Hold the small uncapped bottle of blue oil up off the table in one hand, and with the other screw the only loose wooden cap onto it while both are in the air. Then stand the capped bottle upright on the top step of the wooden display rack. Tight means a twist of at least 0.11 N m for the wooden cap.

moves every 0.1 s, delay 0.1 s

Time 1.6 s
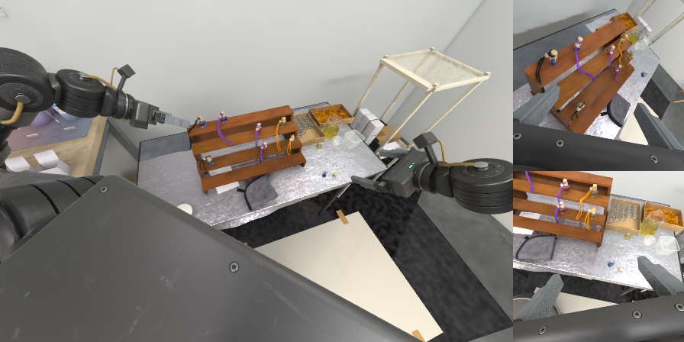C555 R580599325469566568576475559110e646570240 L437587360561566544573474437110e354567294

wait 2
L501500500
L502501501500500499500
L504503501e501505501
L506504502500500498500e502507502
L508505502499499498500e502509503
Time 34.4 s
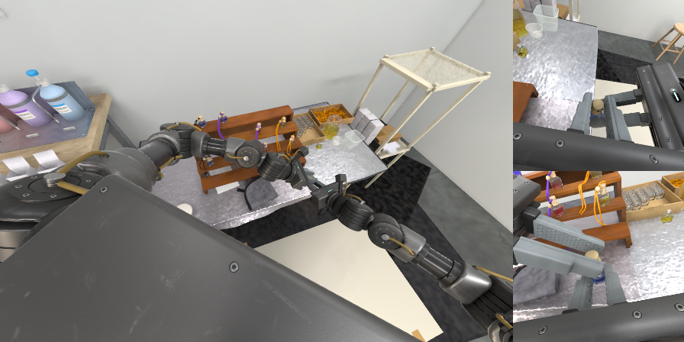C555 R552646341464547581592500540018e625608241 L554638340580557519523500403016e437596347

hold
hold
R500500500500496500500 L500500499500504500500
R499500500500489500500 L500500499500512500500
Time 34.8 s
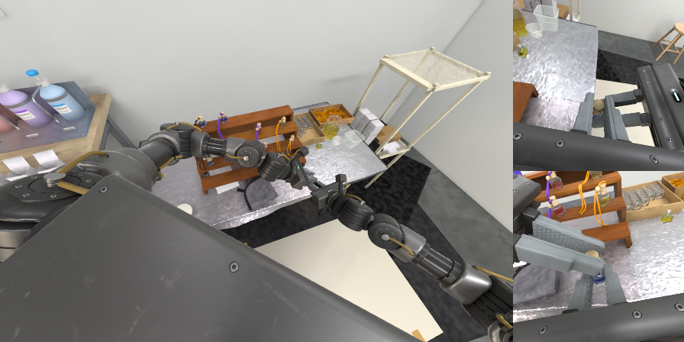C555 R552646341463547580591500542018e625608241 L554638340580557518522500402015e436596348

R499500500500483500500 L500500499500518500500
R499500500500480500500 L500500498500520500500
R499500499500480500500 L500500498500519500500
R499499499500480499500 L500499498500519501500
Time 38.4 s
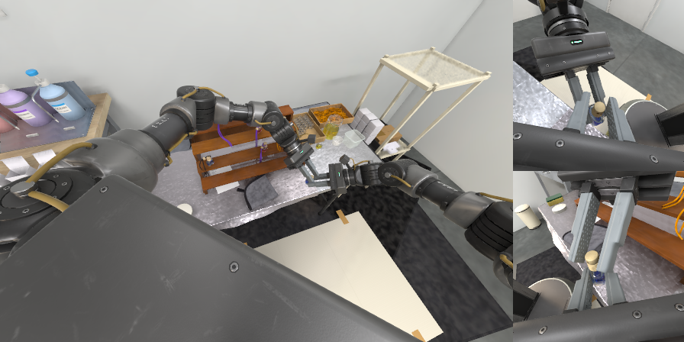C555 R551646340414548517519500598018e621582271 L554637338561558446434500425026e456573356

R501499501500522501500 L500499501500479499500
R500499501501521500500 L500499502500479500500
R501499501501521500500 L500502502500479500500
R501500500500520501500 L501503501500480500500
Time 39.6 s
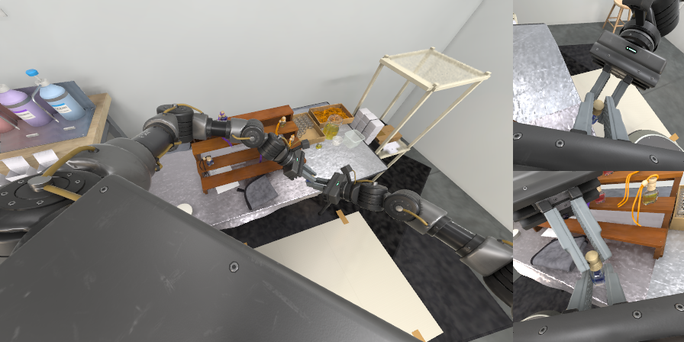C555 R551646340430547554561500579018e630594251 L555638339579557478473500404016e438584353

R499500499500492500500 L500500500500509500500
R499500499500484500500 L500500499500516500500
R499500498500478500500 L499499499500521501500
R500500498500477500500 L499499499500522501500
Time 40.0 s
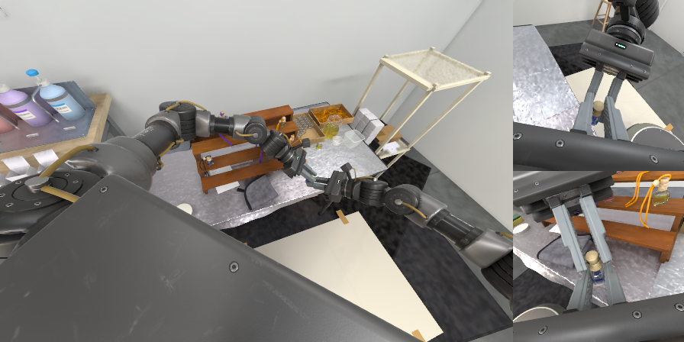C555 R551646340421547541546500589018e629591257 L555638339574557465457500410016e443581355

R500500498500478499500 L498500499500522500500
R500500497500478499500 L498500498500523500500
R500500497500478500500 L498500499500522501500
R500499497500477500500 L498500500501522501500
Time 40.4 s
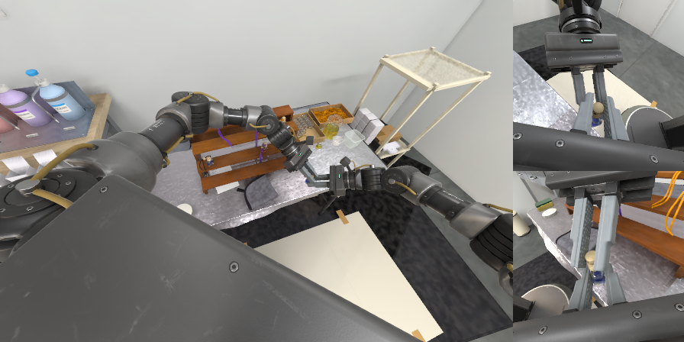C555 R551646340413547516519500598018e622583270 L555638338561557444432500426016e455575356

R500500497500477500500 L497500500501522500500
R500499497500477500500 L497500501500523500500
R499500497500477500500 L497500501500523500500
R500499497500479500500 L498500501501521500500
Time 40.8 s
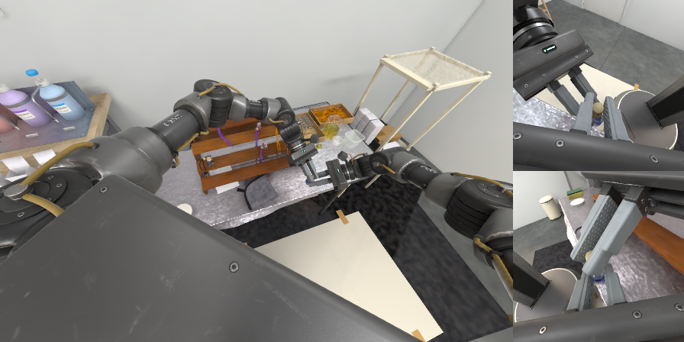C555 R551647340412547490489500599018e606576286 L554638337541556429414500450016e473567354

R500498497500485500500 L498499501501513500500
L499499502501506500500
hold
L499501502
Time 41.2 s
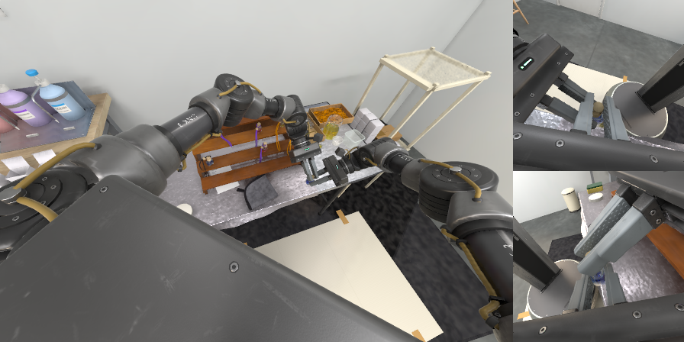C555 R551646339414547480478501597018e597575291 L554637337533557424408500460015e481564351

hold
R499500498501499500530
hold
hold
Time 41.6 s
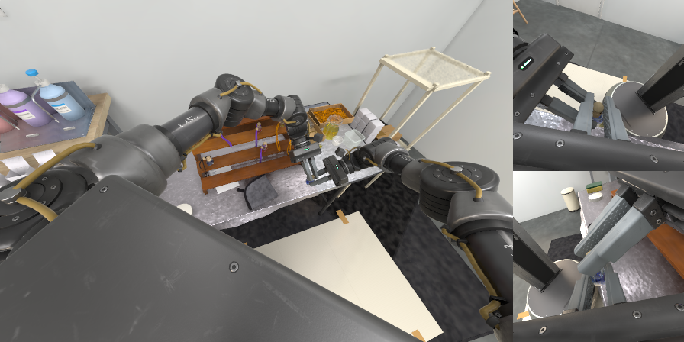C555 R551646339414547480478500598019e597575290 L553638337533557424408500460015e481564351

hold
R500500500500499500500
hold
hold
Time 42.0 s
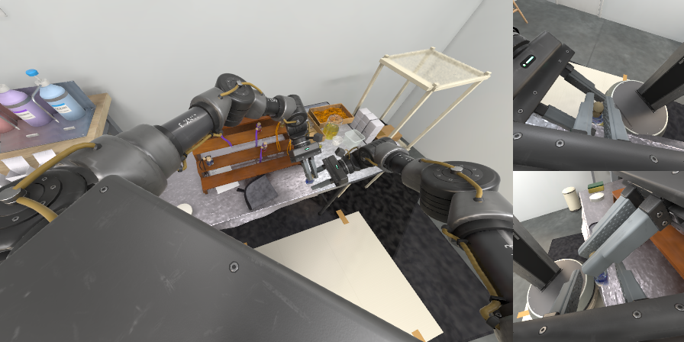C555 R551646339414547479477500597048e597574291 L553638338533557425408500460015e482564351

hold
R513500502 L498487505500499500500
R526500505500502500500 L496474512500497500500
R531499503500508500500e523499488 L493465525500491500500
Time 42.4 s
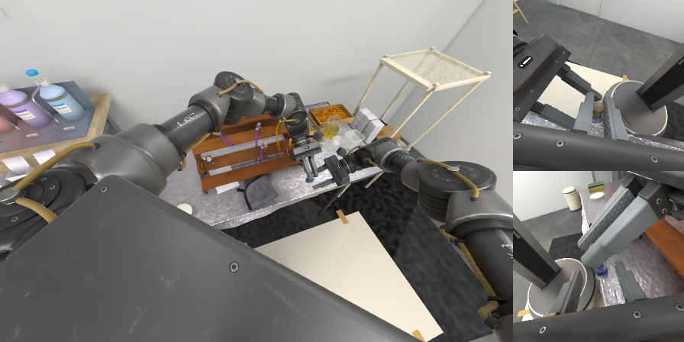C555 R554646340414547479477500597048e597575291 L553635339534557425409500459015e481563351

R527499498500514500500e545495476 L491464534500486500500
R523497495500519500500 L491464541500482500500
R517496493500520500500 L491465542500480500500
R513495492500520500500 L491467543499480500500
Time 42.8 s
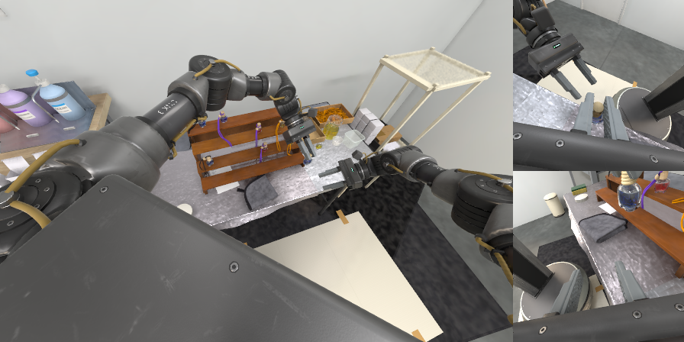C555 R565646339412547500501500600048e617574278 L549619355550558436421500438015e464555358

R511496491500520500500 L490471543499480500500
R512495491500520500500 L490475545500480500500
R513496491500520500500 L489479546500480500500
R513496492501520500500 L489483548500480500500
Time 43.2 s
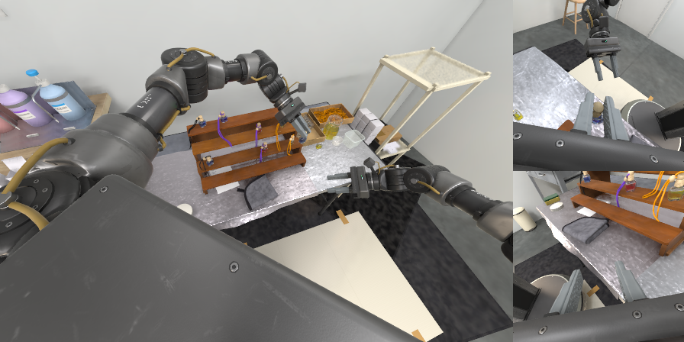C555 R570644335416548525528500596048e633579259 L545608374566557452441500419015e452552360

R512497492501520501500 L488487549500480500500
R511496493500517501500 L488491550500480500500
R508497494500512500500 L487495551501480499500
R504498497500507500500 L487499552501480500500
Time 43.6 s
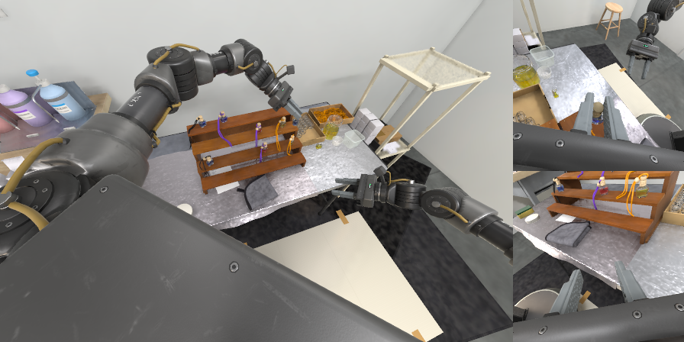C555 R574643333423547543549500587048e639582246 L540604391576557469463499407015e448552361

L486500554500480500500
R500500500 L486501554500480500500
L486502552500480500500
L487507549501481500500
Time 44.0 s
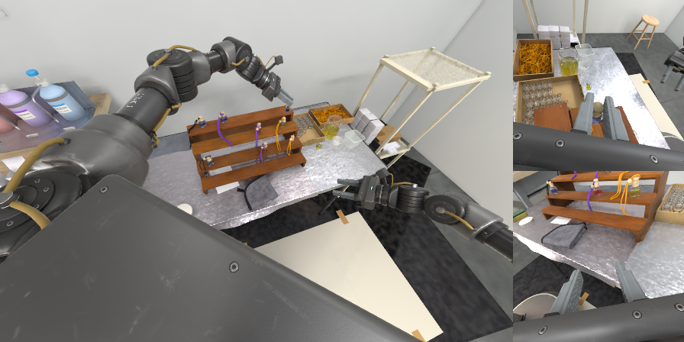C555 R575642332425547546553500585048e640583242 L534604413582557492490499400015e447553360

L489513542501484500500
L493521527500490500500
L498525511
L501522502
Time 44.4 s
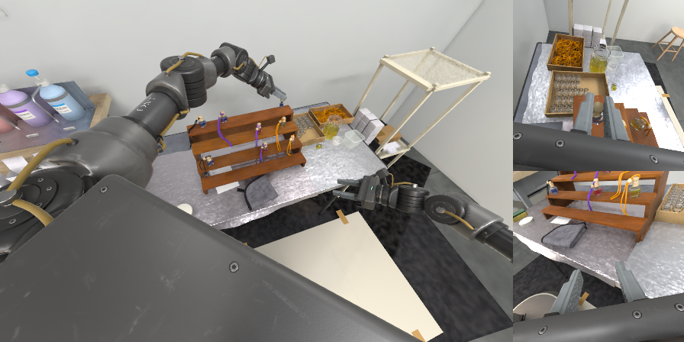C555 R575643332425547546552500585048e640583242 L530610428582557507509499400015e453556360

L500514500
L500506499
L500502499
hold
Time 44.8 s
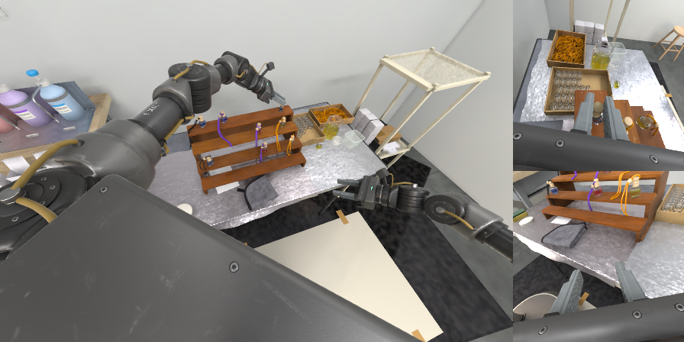C555 R575642332425547546552500585048e640583243 L530615428582557507509500400015e456560359

hold
hold
L500502499500500501523
hold
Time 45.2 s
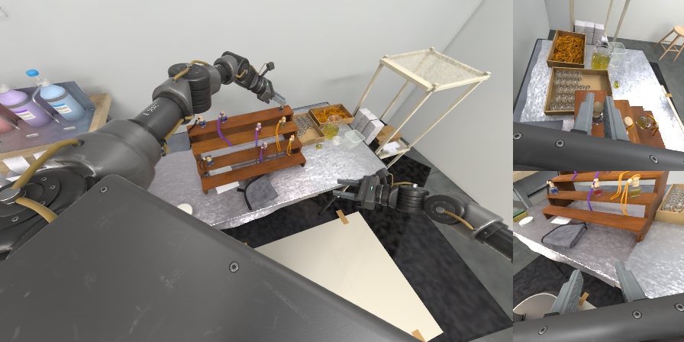C555 R575643332425547546552500585048e640583243 L530615428582557507509500400015e456560359

L500502500500500500500
hold
L499498499
L493491499
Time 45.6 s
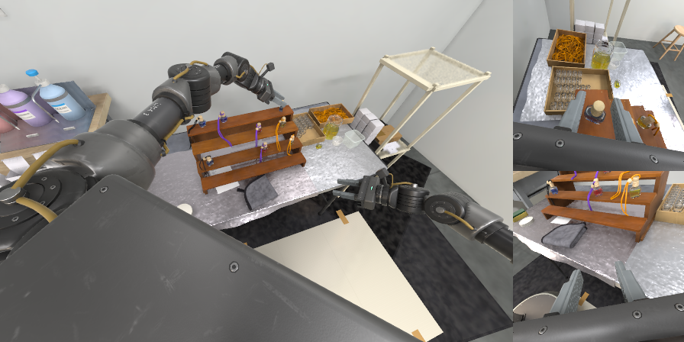C555 R575643332425547546552500585048e640583242 L530615428582557507509500400038e455560359

L485482499
L477472498
L471465496500500500506
L468461497
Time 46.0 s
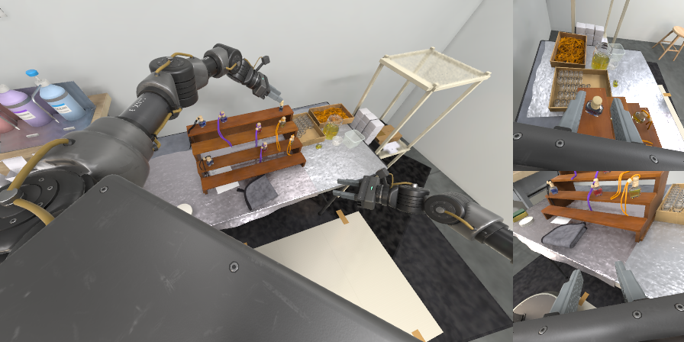C555 R575643332425547546552500585048e640583242 L524607427582557508509500400038e446557360

L470463497500500500508
L476470497
L483479498e486491499
Re499503499 L490489499
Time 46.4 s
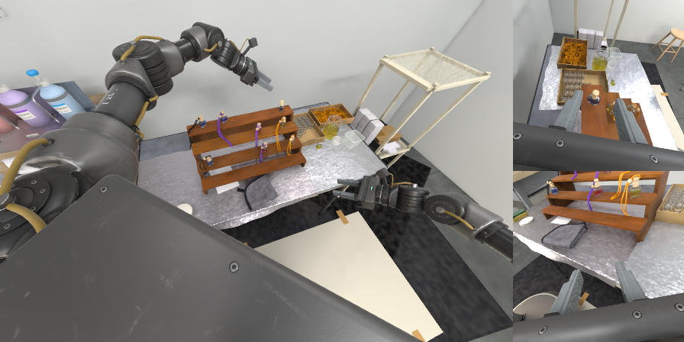C555 R575642332425547546552500585048e640583243 L513594426582557508510501400046e431549360

hold
hold
L501499499
hold
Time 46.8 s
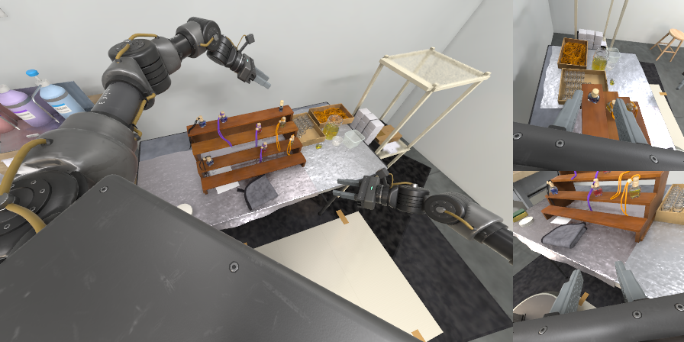C555 R575643332425547546552500585048e640584242 L511592426582557508509500400046e430548360

hold
hold
hold
L500500500
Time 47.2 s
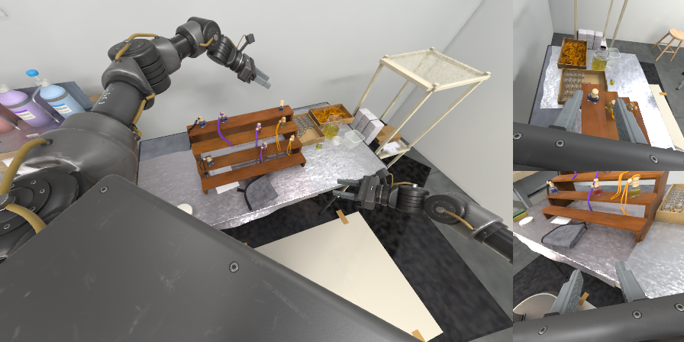C555 R575643332425547546552500585048e640584242 L511592426582557508510500400046e430548360

hold
hold
hold
hold
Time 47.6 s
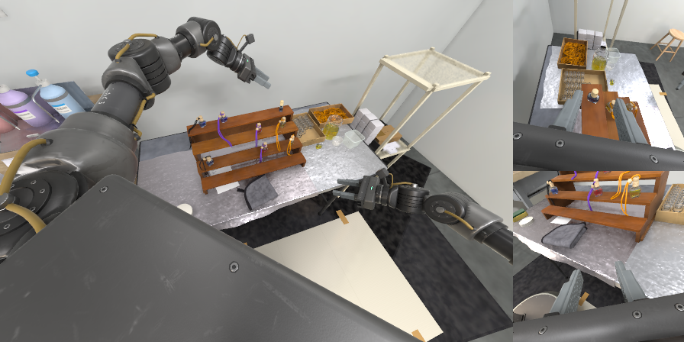C555 R575643332425547546552500585048e640584242 L511592426582557508509500400046e430548360

done
